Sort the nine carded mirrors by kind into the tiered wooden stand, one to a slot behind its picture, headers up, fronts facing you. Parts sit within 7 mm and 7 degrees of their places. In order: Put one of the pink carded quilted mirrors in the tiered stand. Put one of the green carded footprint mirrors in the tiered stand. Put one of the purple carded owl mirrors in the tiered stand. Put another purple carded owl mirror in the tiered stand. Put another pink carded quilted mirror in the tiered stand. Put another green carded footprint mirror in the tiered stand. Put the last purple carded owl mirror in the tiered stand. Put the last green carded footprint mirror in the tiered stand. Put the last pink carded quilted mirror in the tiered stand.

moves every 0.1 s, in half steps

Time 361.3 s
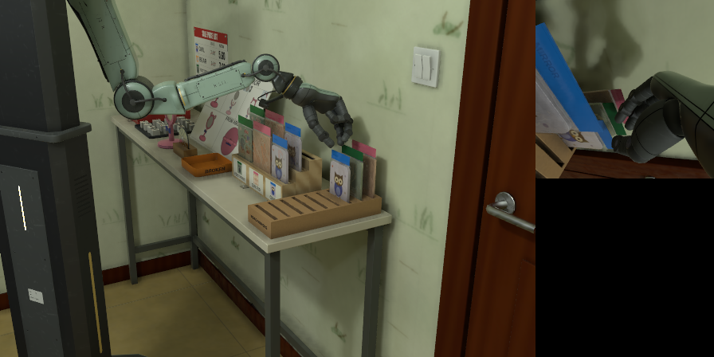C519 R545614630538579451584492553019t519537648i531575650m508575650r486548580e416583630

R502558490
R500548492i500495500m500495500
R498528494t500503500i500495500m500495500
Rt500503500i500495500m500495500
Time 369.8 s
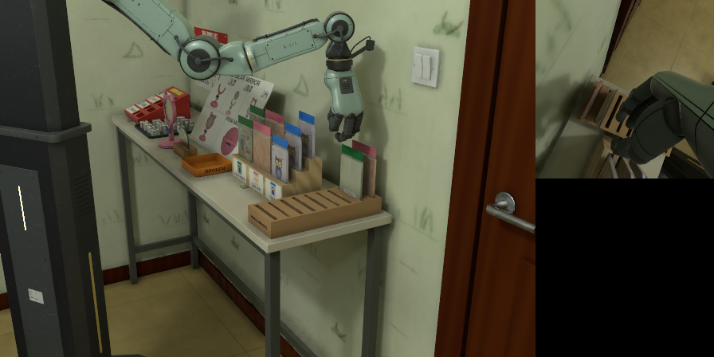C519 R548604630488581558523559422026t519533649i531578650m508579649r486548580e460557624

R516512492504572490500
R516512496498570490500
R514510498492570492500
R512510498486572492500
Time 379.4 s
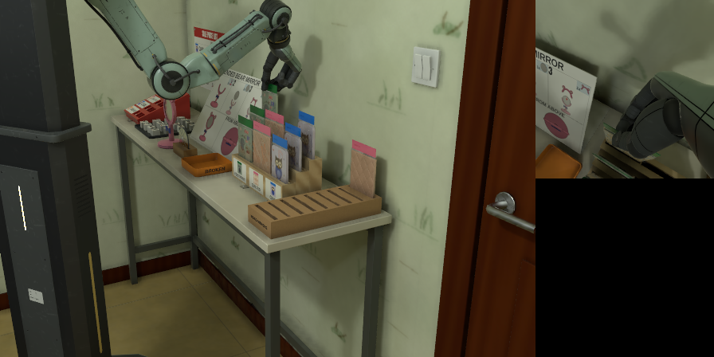C519 R502592705456588519577526558000t520541649i525554640m507555638r486548580e435574645

R498524500
R500528500
R500530500
R500530498
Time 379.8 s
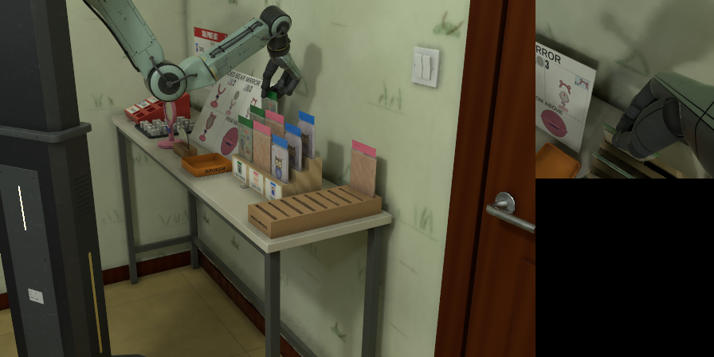C519 R502598705456587519577526558000t520541649i525554640m507555638r486548580e433575644

R500526498
R500514500
hold
hold
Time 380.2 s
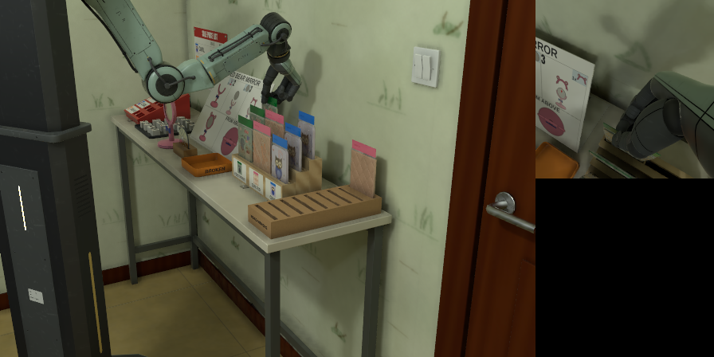C519 R502601705456588519577526558000t520541649i525554640m507555638r486548580e432576644

hold
Rt497486500i498508505m500511507
Rt498486500i498512506
Rt499485500i498512505m500511507
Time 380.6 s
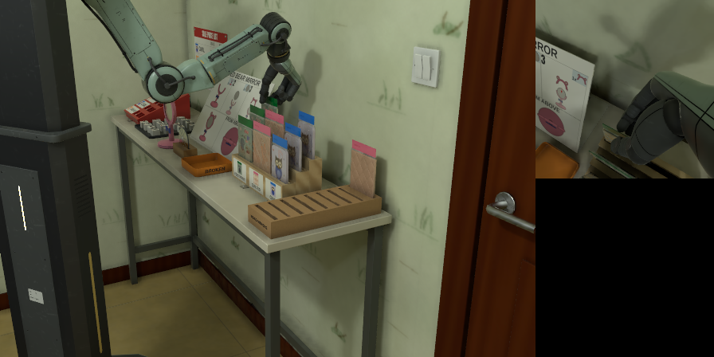C519 R502601705456588519577526558014t518530649i524562645m507565645r486548580e431576644

Rt498486499i500506503m500505504
Rt499496499i502500501m499500502
Rt499501500i502497501m499499502
Ri502498501m499500502
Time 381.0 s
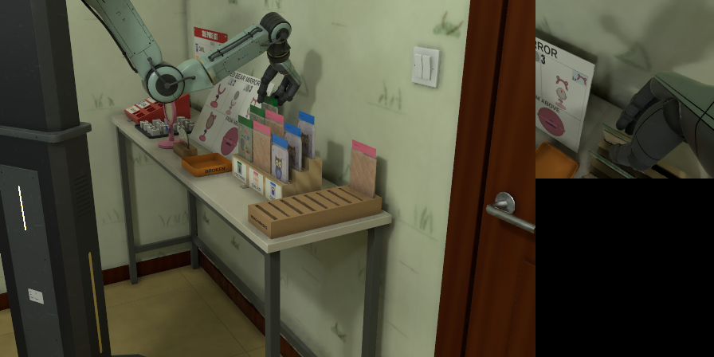C519 R502601705456588519577526558022t517524648i525564647m506567648r486548580e431576644

Ri502500501
Rt500501500i501503502
Rt500501500i501503502
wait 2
R498476496t502511500i503509500m503508500
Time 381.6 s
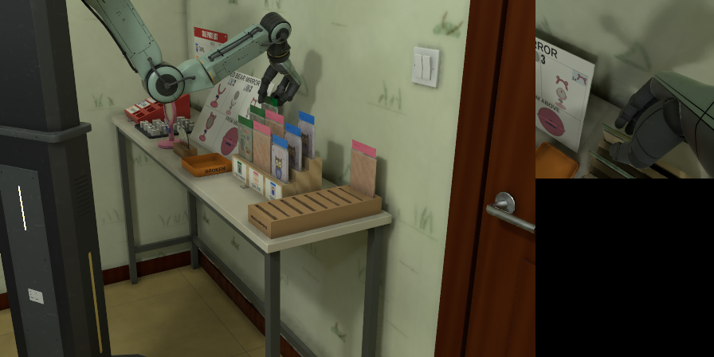C519 R502601705456588519577526558022t517526649i527567650m505567649r486548580e431576644

R498452490
R512448482498500504500
R530458475494502508500
R555478461484504510500
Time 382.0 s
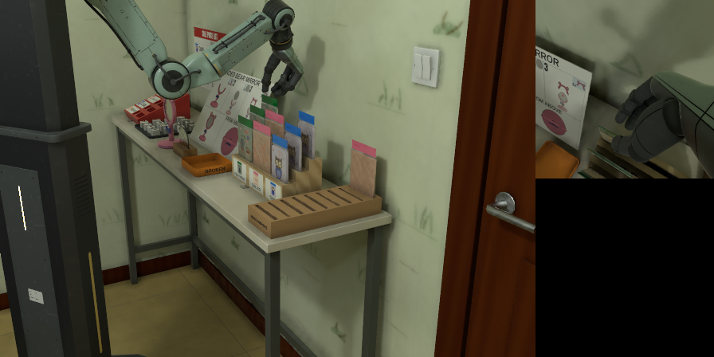C519 R504591702454587518577529557020t519536649i530576650m508575649r486548580e437573644

R573500447474504506500
R575518435460500497500
R565526425448494485500
R549518425440488475500
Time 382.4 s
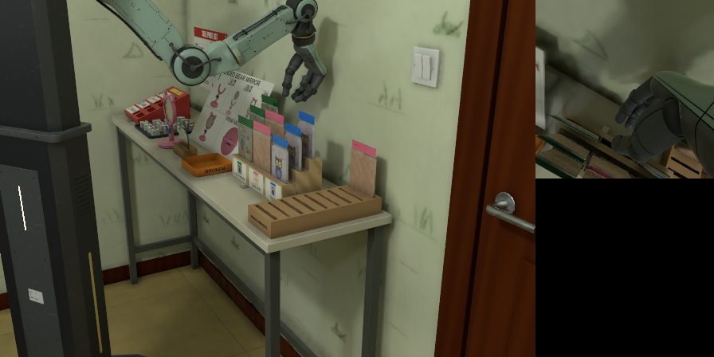C519 R520594686455589494577543547020t519537649i530576650m508575649r486548580e449565647

R537506425437482469500
R535496427439480465500
R541496423443480461500
R553502421455476455500
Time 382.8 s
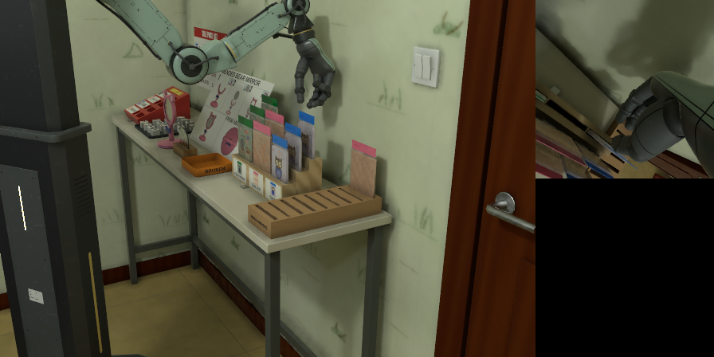C519 R530594668480585451583541538020t519537649i530576650m508575649r486548580e446566651

R563514417469474449500
R559524421487476450500
R551528427501478454500
R551534435511480456500
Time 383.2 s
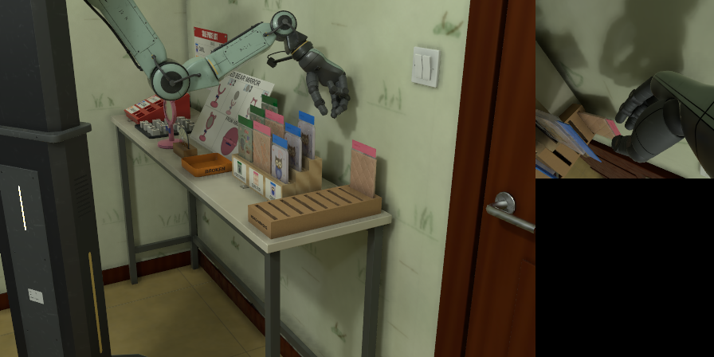C519 R545598651518579441586516548020t519537649i530576650m508575649r486548580e434575642

R557542445521484462500
R559548455527486468500
R549546471526490476500
R536540483520494484500
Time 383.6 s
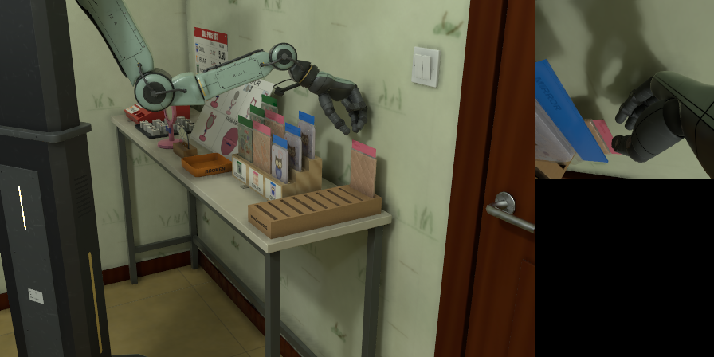C519 R558608642541581458582488556020t519537649i530576650m508576649r486548580e428579633

R518522494
hold
R498500502
hold
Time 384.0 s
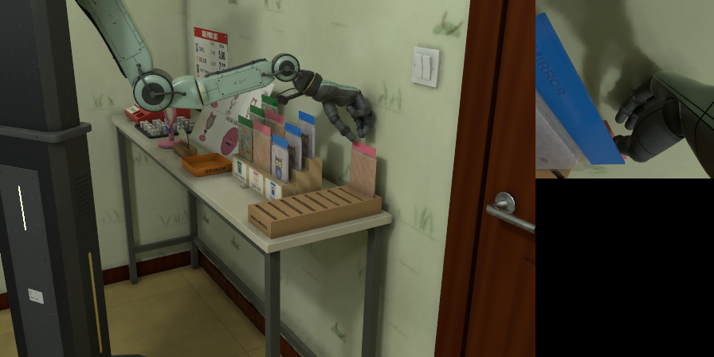C519 R560610641544581462580483557020t519537649i530576650m508576649r486548580e428579632

R500504500t500502500i500498500m500499500
R502520498502500500500t500505500i500495500m500496500
R504534498t500505500
R506536498496506508500t500505500i500495500m500496500
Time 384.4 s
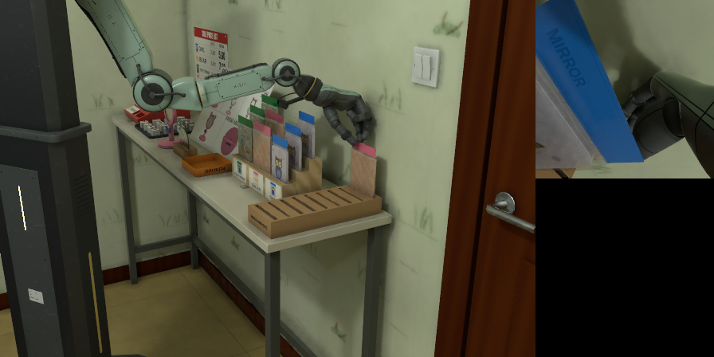C519 R561615641544581462581482557012t519541649i530572650m508572649r486548580e428579632

R506530500492512514500t500504500i500495500m500496500
R504516502494508510500t500504500i500495500m500496500
Rt500504500i500495500m500496500
Rt500504500i500495500m500496500
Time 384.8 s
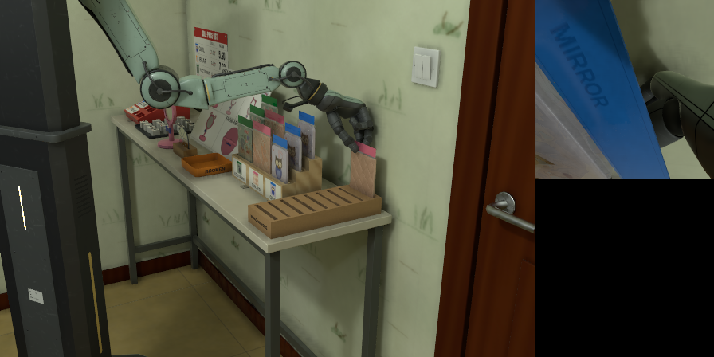C519 R561619640536583457584490553002t519545649i530566650m508567650r486548580e432577633

Rt500501500i500499500m500496500
Ri500498499m500498500
Rt501513495i499492497m499496497r500501498
R500496500t503525490i497487495m499491495r500500496
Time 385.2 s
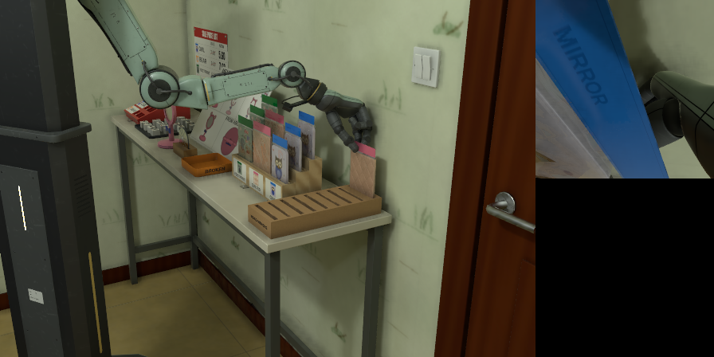C519 R561619640537583457584490553000t520546649i531564650m508564649r486548579e432577633

R500478500t504531486i496485494m499488493
R500458498r500500496
R498442500t503529487i497485494r500500497
R492438502t503526489i498486494m499489494r500500497
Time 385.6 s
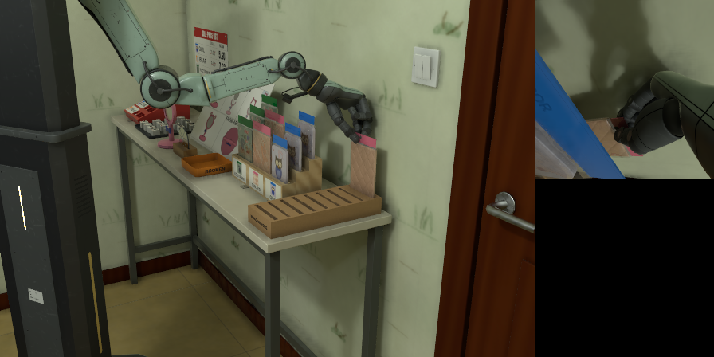C519 R561611640537583457584490553000t520549648i530563650m508564649r486548574e432577633

R474440516t503529487i497485493m498488494r500501497
R453444535498502502500r500501497
R433446559i497486494r500501497
R425448581r500501497
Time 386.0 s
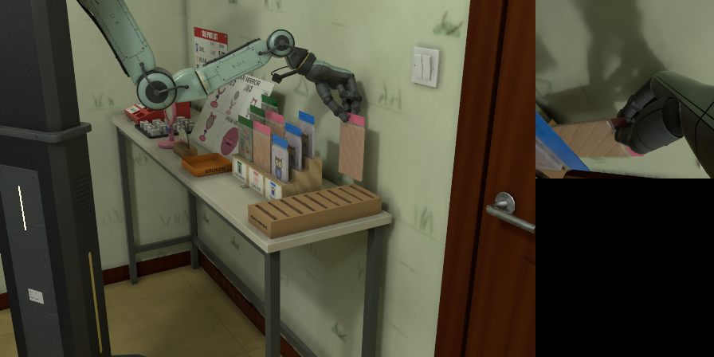C519 R552598648536583457585490552000t519549648i529563650m506564649r486549570e427579636

R422454591498500502500
R422456595
R422460593r500502499
R422462591500500500500
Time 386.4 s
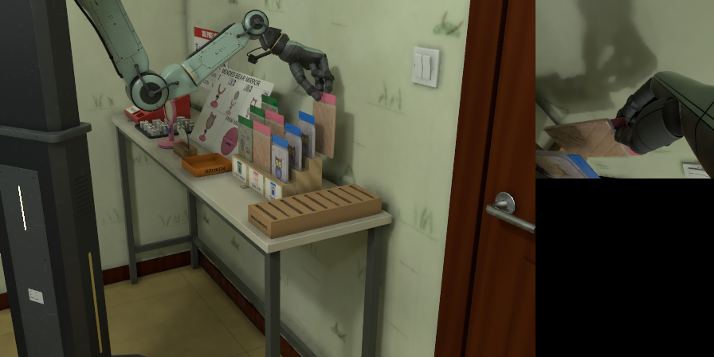C519 R534588668536582456584491553000t519548648i530563650m506564649r486551568e420581642

R421472585
R425482573
R441494551500502502500
R461502531
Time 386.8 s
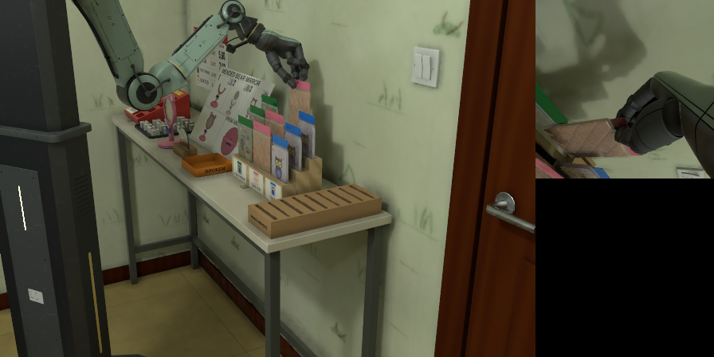C519 R519584683537582456585490553000t519548648i530563650m506564649r486552567e415582646

R482506514
R496502504
hold
hold
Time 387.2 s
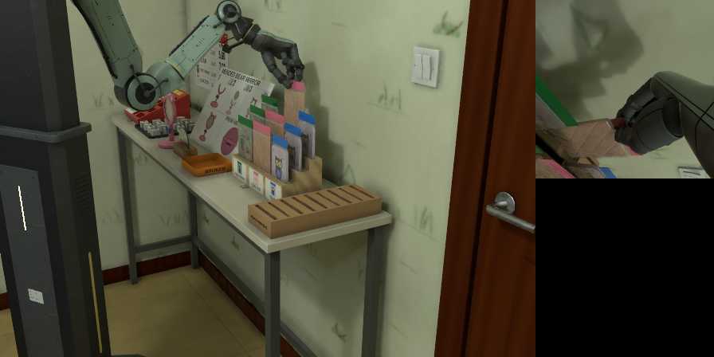C519 R517585685536582456585491552000t519548648i530563650m506564649r486552567e414582646

Rt503529487r500497503
hold
hold
Rr500497502
Rr500497502
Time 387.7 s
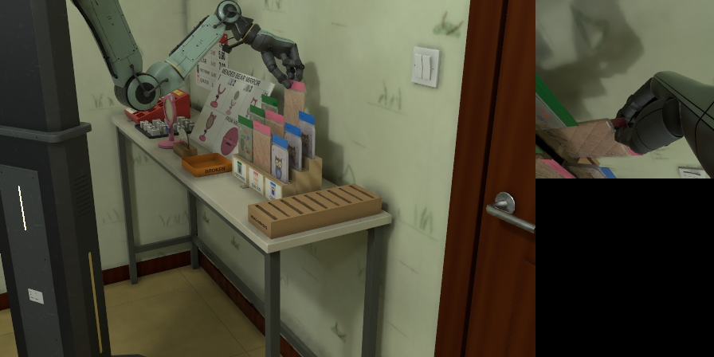C519 R517585685536582456585491552000t519548648i530563650m506564649r486547571e414582646

Rr500497502
hold
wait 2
R488504494502502498500
R478508488504502496500
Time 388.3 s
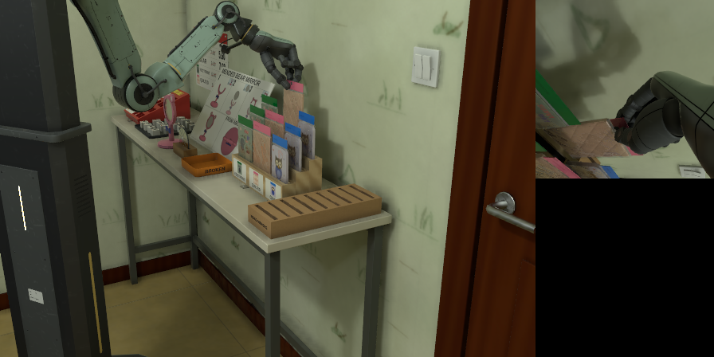C519 R515585684536583457585490551000t519548648i530563650m506564649r486545573e413583646

R476508486504502496500
R482506488504502496500
R490504494
R494504496
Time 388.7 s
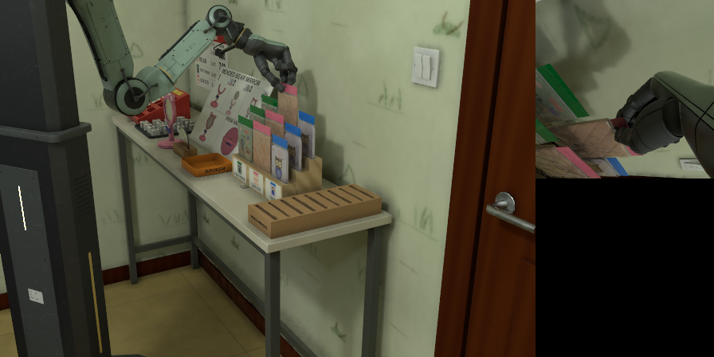C519 R512587682538583458585486550000t519548648i530563650m506564649r486545573e407584642

R498504500
R500504500
R500504500
R498506498
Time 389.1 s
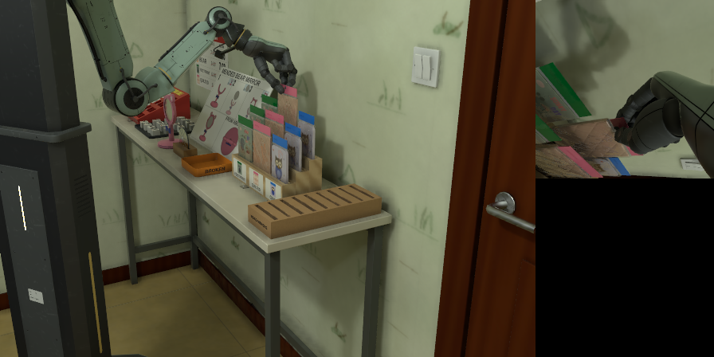C519 R511588682538583458585487550000t519548648i530563650m506564649r486545573e407585642

R498510500
R500512500
R500518500
R500524500
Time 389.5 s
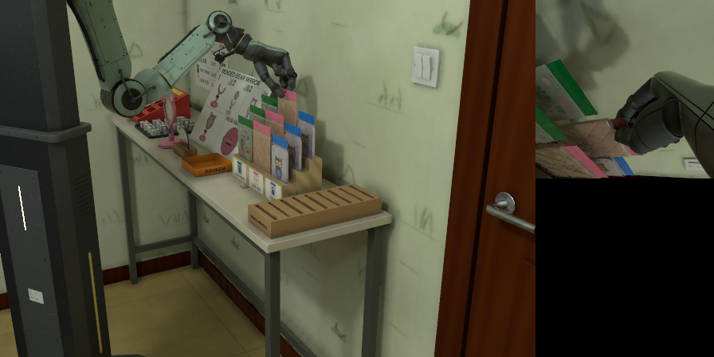C519 R511591682538583458585487550000t519548648i530563650m506564649r486545573e406585641

R500528500
R498528500502500500500
R498528500
R500526498
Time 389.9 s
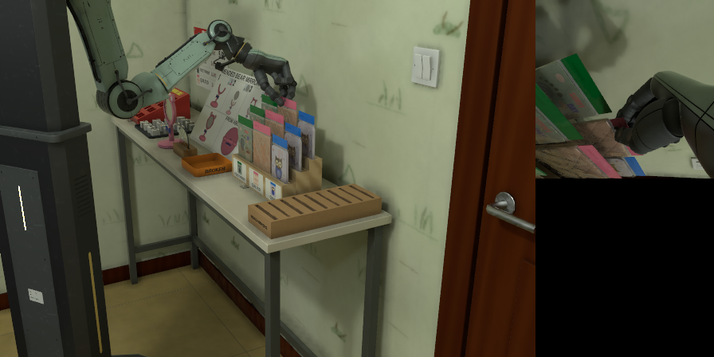C519 R511598682537583459585486550000t519548648i530563650m506564649r486545573e403585639

R500516498
R500506500
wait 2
Rt502522491i498489496m500491495r500498502
R500502500t501508498i499496499m500497499r500499501
Rt500499500i500501500m500501500r500501499
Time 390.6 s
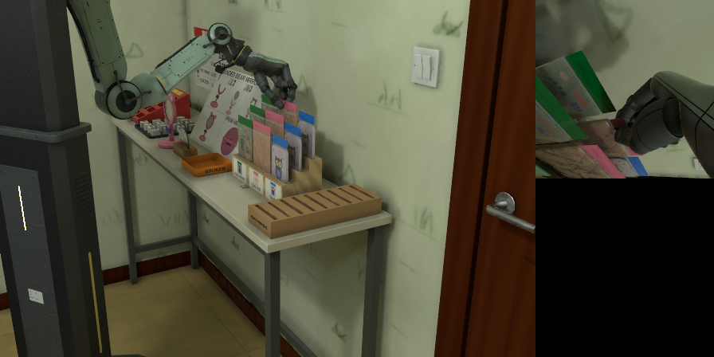C519 R511599682538583459585486550000t519547649i530563650m506564649r486544574e403586638

hold
R500500500i500501500m500501500
R500496500t500500499i500501500m500501500
R498478504t500498500i500503500m500503500
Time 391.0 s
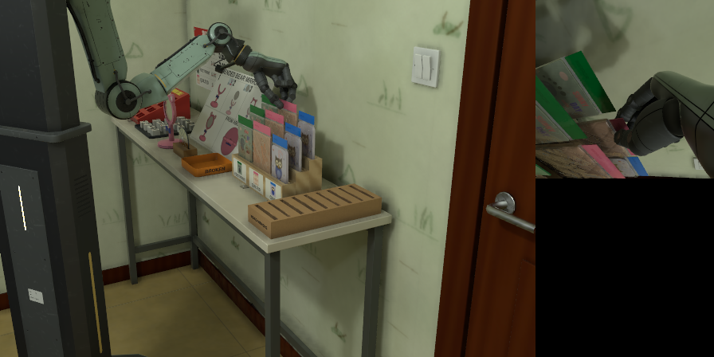C519 R511598682537583459585486550001t519546648i531565650m506566649r486546573e403586638

R496458506498500498500t500493500i500509500m500507500r500501502
R492442502492498494500t500490500i500512500m501510500r500501505
R486432496488498492500t500489500i500512500m501512500r500502505
R468426485484496488500t500489501i500511500m501512501r500502504
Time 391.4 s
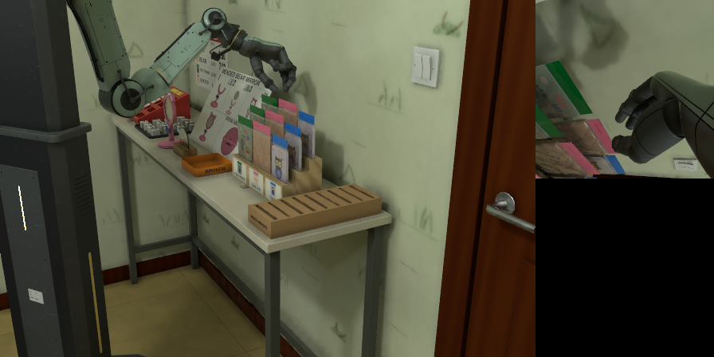C519 R509584682542578455584485553025t519535648i531578650m507579649r486547577e405585641

R451426471482494488500t501489501i500511500m501511501
R443430465488494494500t501489500i500511500m501511500r500501502
R441436465498498502500t500489500i500510500m500511500
R451450471504500506500t500488500i500510500m500511500
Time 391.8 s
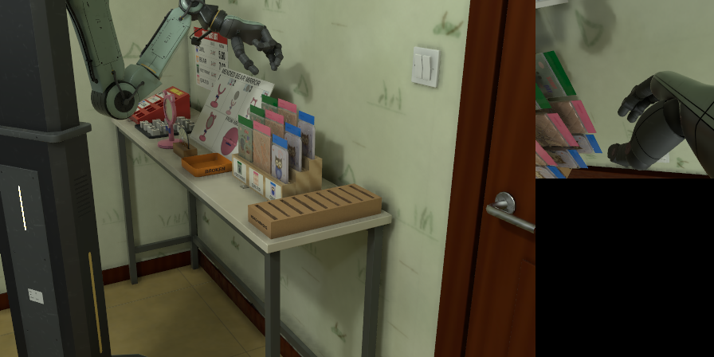C519 R497569675547574452581485556053t519521649i531592650m508593650r486549580e400586639

R466466479508500508500i500508500
R484482488
hold
hold
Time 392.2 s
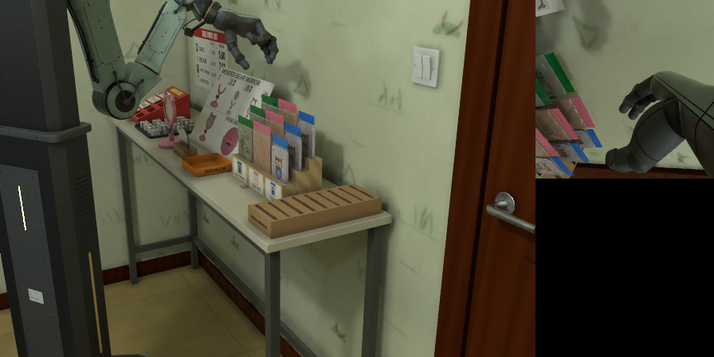C519 R493566672545577455582486556065t519514649i531598650m508599650r486549580e401586639

R500500502500500502500
hold
R500500500
hold
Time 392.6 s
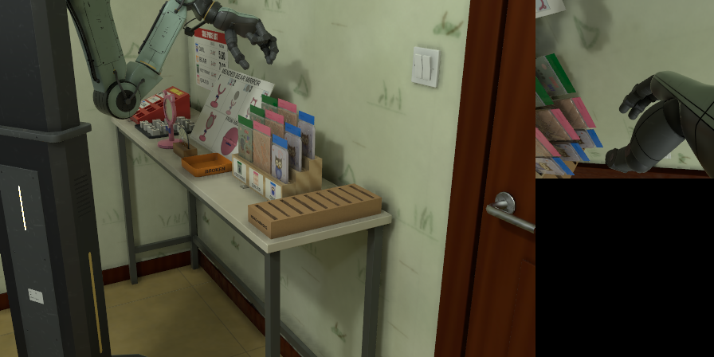C519 R493566673544578455582486556065t519514649i531598650m508599650r486549580e401586639

hold
hold
hold
hold
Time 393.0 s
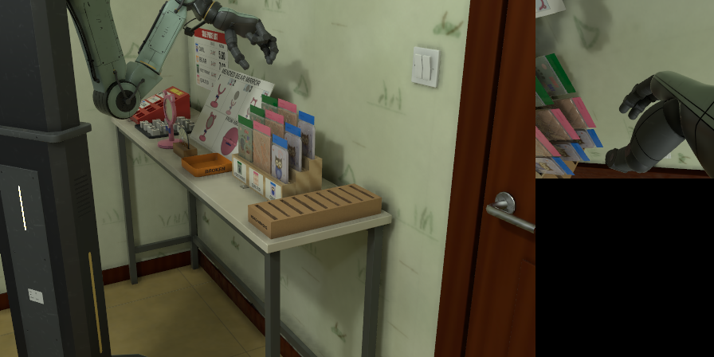C519 R493566673544578455582486556065t519514649i531598650m508599650r486549580e401586639

hold
hold
hold
hold
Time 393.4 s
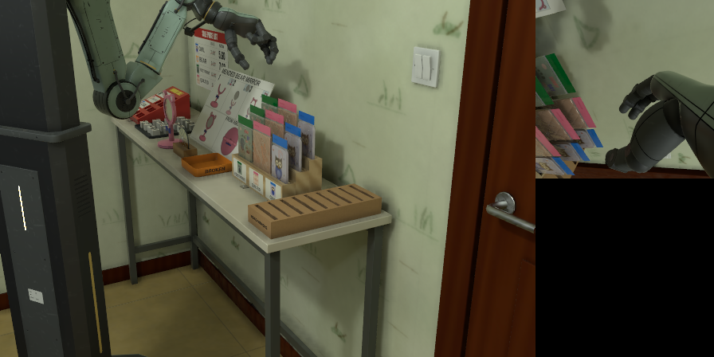C519 R493566673544578455582486556065t519514649i531598650m508599650r486549580e401586639

done
